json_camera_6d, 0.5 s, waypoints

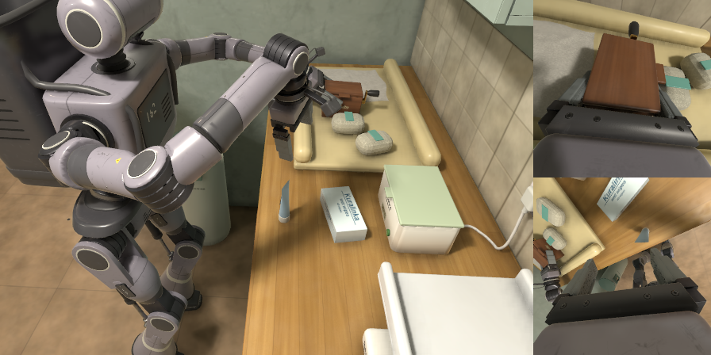R 62 -87 813, 14 55 82, -43 78 -45, 94. L 233 -273 1279, 85 45 28, -9 64 -76, 94. Camera 708, 0 -76 -65
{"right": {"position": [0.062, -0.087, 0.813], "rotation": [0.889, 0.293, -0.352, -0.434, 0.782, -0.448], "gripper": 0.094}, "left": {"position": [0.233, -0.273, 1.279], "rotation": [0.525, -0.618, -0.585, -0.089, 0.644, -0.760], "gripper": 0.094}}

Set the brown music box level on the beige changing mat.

{"right": {"position": [0.062, -0.088, 0.813], "rotation": [0.889, 0.292, -0.352, -0.434, 0.782, -0.448], "gripper": 0.094}, "left": {"position": [0.230, -0.269, 1.282], "rotation": [0.535, -0.610, -0.585, -0.087, 0.649, -0.756], "gripper": 0.094}}
